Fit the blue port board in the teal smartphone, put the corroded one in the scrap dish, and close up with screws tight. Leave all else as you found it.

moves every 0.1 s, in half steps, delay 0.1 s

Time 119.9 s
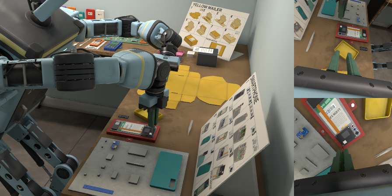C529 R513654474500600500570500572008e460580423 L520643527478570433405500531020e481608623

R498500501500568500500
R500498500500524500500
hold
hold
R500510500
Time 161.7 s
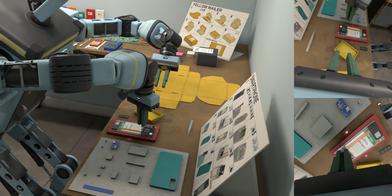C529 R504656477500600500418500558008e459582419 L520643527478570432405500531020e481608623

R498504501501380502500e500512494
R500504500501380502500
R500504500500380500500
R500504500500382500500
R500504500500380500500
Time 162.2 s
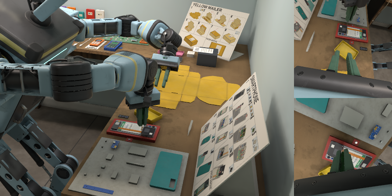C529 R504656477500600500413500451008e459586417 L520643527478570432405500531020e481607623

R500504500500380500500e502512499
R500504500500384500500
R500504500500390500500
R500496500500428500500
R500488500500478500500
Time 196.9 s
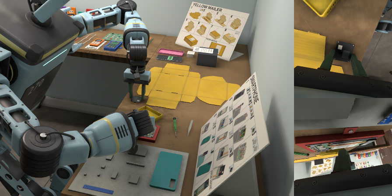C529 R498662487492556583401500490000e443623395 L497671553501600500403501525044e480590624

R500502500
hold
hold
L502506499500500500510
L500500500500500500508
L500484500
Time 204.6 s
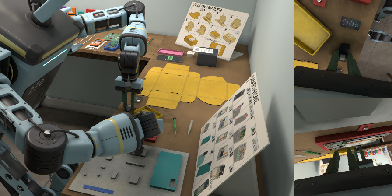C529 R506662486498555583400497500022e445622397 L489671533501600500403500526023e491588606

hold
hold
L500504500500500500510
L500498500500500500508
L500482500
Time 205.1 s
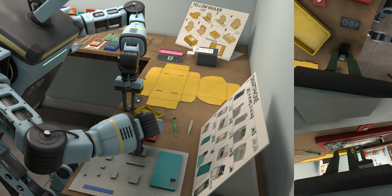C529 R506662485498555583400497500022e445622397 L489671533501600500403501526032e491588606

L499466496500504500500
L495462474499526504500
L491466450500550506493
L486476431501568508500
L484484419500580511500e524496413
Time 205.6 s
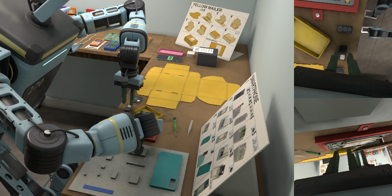C529 R506662486498555583400497500022e445622397 L488664528498600500410498544024e491585602

L482488413498586511500e522500412
L481486411494588513500e517512411
L480488414492588513500e512516415
L480488414490588514500
L481490417490584514500
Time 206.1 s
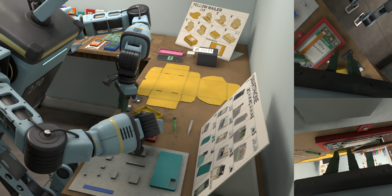C529 R506662486498555583400497500022e445622397 L483660504487599503470493595024e497586578

L483494423489576512500
L491510450490550508500
L495524480495522504500
L499520496
hold
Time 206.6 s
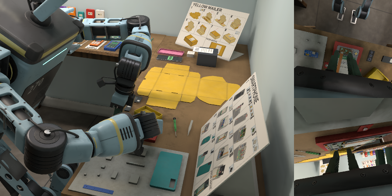C529 R506662485498555583400497500022e445622397 L479661489479598506525500597024e497593562

hold
hold
hold
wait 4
R499504503 L500510500500500500493
R498508507 L498522501
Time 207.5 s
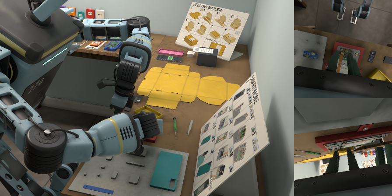C529 R506663486498555583400497500022e445622397 L479662488480598505525500597022e497594562

R498514507 L498528501500500500495
R499516503 L500526500
R500518500 L502518499
R501520497 L500510500
R501524496
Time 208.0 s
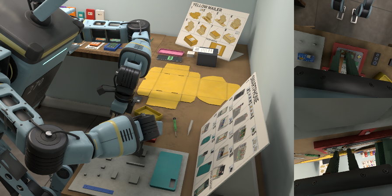C529 R506665487498554584400498500022e445624398 L479668488480598505525500597017e497597561

R498528494
L500506500500500500494
R497528497494500502500
L500506500501500502494
L500506500499500503496
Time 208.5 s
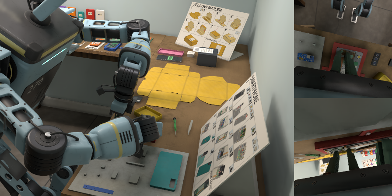C529 R506665486499553585400498500022e445625398 L479668489481598505525500597011e497597561

hold
L500506500501500502497
hold
L500506500500500500497
hold
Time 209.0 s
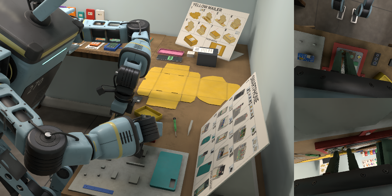C529 R507665486499553585400498500022e445625398 L479668488480598505525500597009e497597561

hold
L500500500
L500494500
L500490500e499488498
L500488500
L502492499
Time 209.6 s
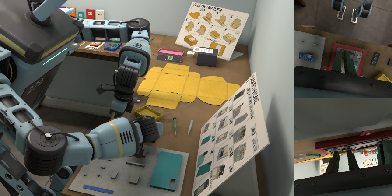C529 R507665486499553585400498500022e445625398 L479666489480598505525500597009e497596561

hold
hold
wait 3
L504502499
hold
L504502499
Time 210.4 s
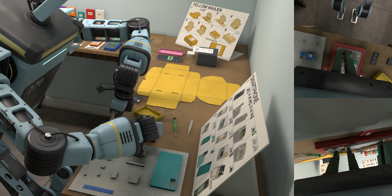C529 R507665486499553585400498500022e445625398 L479666488480598505525500597009e497596561

hold
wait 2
R499514498
R499502498
R501492491
R502482480
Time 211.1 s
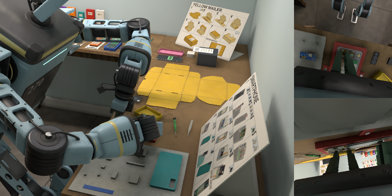C529 R506665486498555584400497500022e445624398 L480666488480598505525500597009e497596561

R498468465494496494500
R491464450486490486500 L500498500
R481468441476480475500 L500486500
R473472435468470465500e480442467 L504472505
R470474432463462462500 L519470525
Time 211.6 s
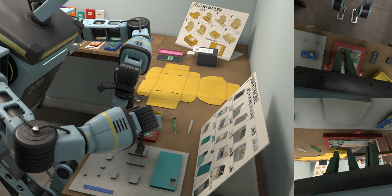C529 R504657474498566575401511488022e441616392 L480664488480598505525500597009e497595561

R469474430461458463500 L540476547
R470476432461456467500 L562490567
R470476432460454470500 L573500580
R469474430461452474500 L576504583e497498575
R469472430460450478500 L574504584
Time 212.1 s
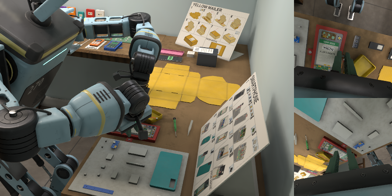C529 R495649455499589546422528444022e435603384 L494660504480598505525500597009e498593576

R468472428460450482500 L576502583
R471472430460448484500e479460488 L576504583499500498500
R472472433462448490500 L574506582
R472472440464454494500 L567510574
R480480454473466497500 L548524553
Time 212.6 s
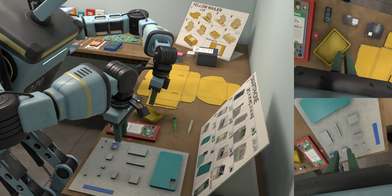C529 R487641436500599511462510408022e429592381 L515661527480598504525501597009e495594594

R487488470483478500500 L530538532
R495496485 L514544514
R499500496498496501500 L503540503e502512495
L499528498
L499514498
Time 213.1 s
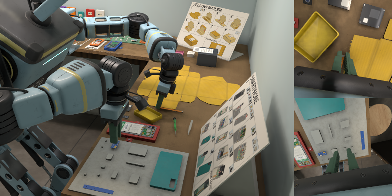C529 R484639431500600500476500403022e427590380 L520671533480598505525500597009e495599597

L500506500
hold
hold
L500504500500500500507
L500498500
L500484500
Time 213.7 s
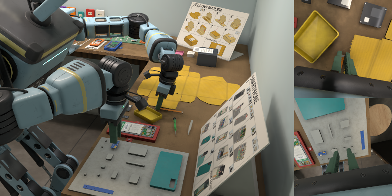C529 R484639431500600500476500403022e427590380 L520671533480598505525500597016e495599597

L496466495501496497500
L477462476504474494500
L455468457508452493510e502470487
L439478441508436493500e504462475
L432484433509426490500e505464466
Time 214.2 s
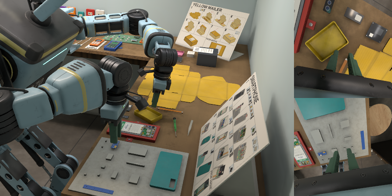C529 R484639431500600500476500403022e427590380 L514663527484599504500496600026e495594596

L427488432509422490500e505472460
L427488432505422490500e505474454
L428492434505422490500e504472450
L427490432503422490500e502472440
L427490432501420491500e499470430
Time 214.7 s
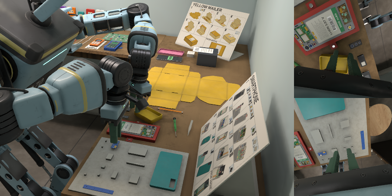C529 R484639431500600500476500403022e427590380 L494660508493600502433494574026e496585584

L427492432501420491500
L436498438500428494500
L459516463499456496500
L485526486499482498500
L497520499
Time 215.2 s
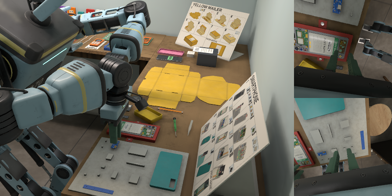C529 R484639431500600500476500403022e427590380 L479661494500600500404500526026e495580566

hold
hold
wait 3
L498500501
hold
hold
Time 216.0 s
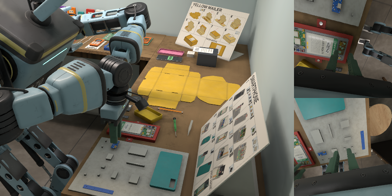C529 R484639431500600500476500403022e427590380 L478663494500600500403500526026e495581565

L500502500500500500496
L500510500
L500520500500500500496
L502524499
L503522501
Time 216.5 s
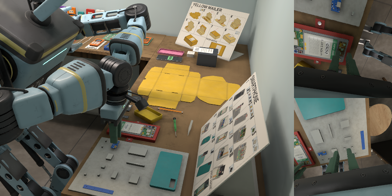C529 R484639431500600500476500403022e427590380 L478665494500600500403500526018e496582565

L500516500
L500510500
hold
L500504500498500501497
hold
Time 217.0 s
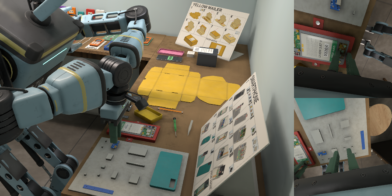C529 R484639431500600500476500403022e427590380 L479668494500600500403500525018e496584564

L498504501501500502496
hold
L500506500500500500496
hold
L500504500500500500497
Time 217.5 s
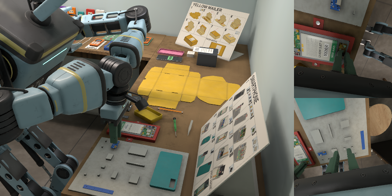C529 R484639431500600500476500403022e427590380 L479668494500600500403500525008e496584564

hold
hold
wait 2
R497500486 L500502500
R493500468 L500496500
R486500443 L500482500e497484503
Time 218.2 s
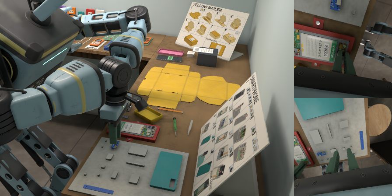C529 R484639429500600500476500403022e427590380 L479668494500600500403500525007e496584564

R481500422 L503468501e495474510
R479500410e437504471 L513460512500508500500
R479498412 L530460530500516500500
R486498435 L554472551500526500500
R490502461 L573486568500536500500
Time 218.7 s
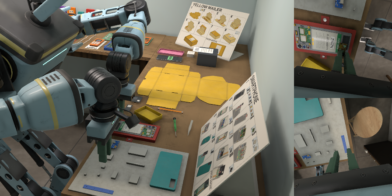C529 R478639408500600501476501403022e412592373 L483659498500600500406500533007e495579570

R496500482 L582492577500540500500
L580494576499540498500
R500500500 L571498568499538498500e490508567
L560506555499532498500
L537518532500518500500
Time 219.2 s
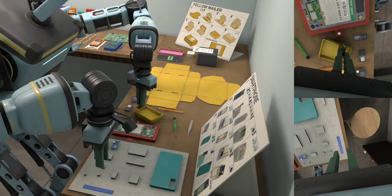C529 R477639404500600500476500403022e409593372 L504658518500600499423501564007e494582591

L512526511502506499500
L500518500
L499506498
hold
hold
L506514500500502500500
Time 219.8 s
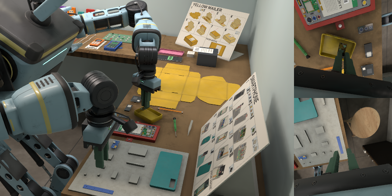C529 R477639404500600500476500403022e409593372 L507662520500600500427500568007e494585594

L512530498
L508538499
L504536499
L500526500
L500516500
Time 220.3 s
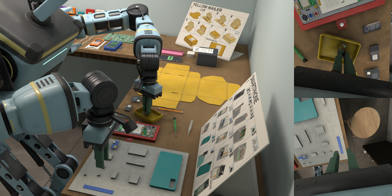C529 R477639404500600500476500403022e409593372 L508669520500600500428500569007e495589593

hold
hold
hold
L500504500500500500508
L500500500
L500492500
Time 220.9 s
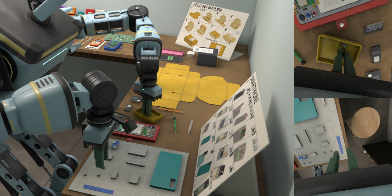C529 R477639404500600500476500403022e409593372 L508670520500600500428500569008e495590593

L500478500
L500460500e495476504
L496448495e494466500
L488452477500494500500
L476462457501488502515
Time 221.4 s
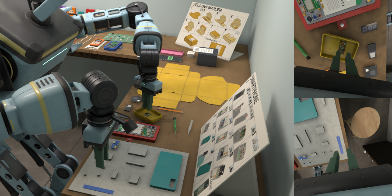C529 R477639404500600500476500403022e409593372 L508662520500600500428501569015e494585593

L463478430501482502500
L453492409500476500500
L448498400500472500500e506492402
L447498398501472502500e499490401
L447500398501472502500e492494395
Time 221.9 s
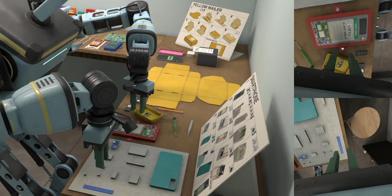C529 R477639404500600500476500403022e409593372 L498657500500600500416500554030e496581575

L447500398500472500500
L447500398498472501500
L448502402498474501500
L461514425500480500500
L476526449500486500500
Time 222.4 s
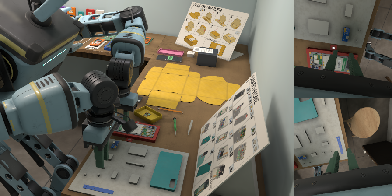C529 R477639404500600500476500403022e409593372 L482657470500600500404500529030e490583543

L489530476
L497526492
L500514500
hold
hold
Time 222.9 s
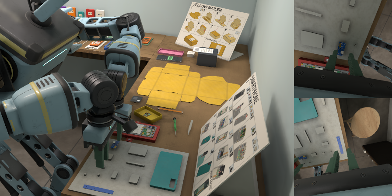C529 R477639404500600500476500403022e409593372 L479663465500600500403500524030e489586539

hold
L503514503500500500496
L506526504500502500500
L505524502500502500496
L503514501500500500496
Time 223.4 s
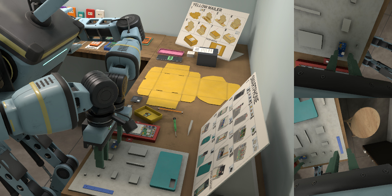C529 R477639404500600500476500403022e409593372 L480667466500600500403500525025e490588539

hold
L500502500500500500496
hold
L500502500500500500496
hold
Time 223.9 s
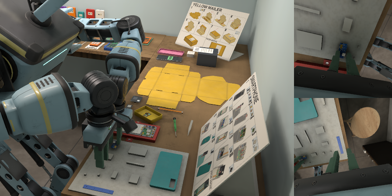C529 R477639404500600500476500403022e409593372 L480668466500600500403500525014e490589539

L498500501500500500496
hold
L500498500500500500497
hold
hold
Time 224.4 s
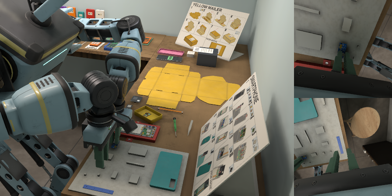C529 R477639404500600500476500403022e409593372 L480668466500600500403500525008e490589539

hold
L500500500500500500497
hold
hold
L500488500
L501474504
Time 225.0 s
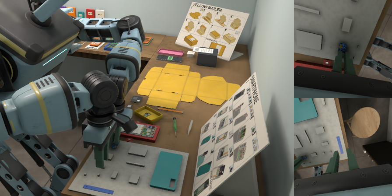C529 R477639404500600500476500403022e409593372 L480668466500600500403500525007e490589539

L500466519e502470518
L497464539
L495476570
L493490594
L494498598
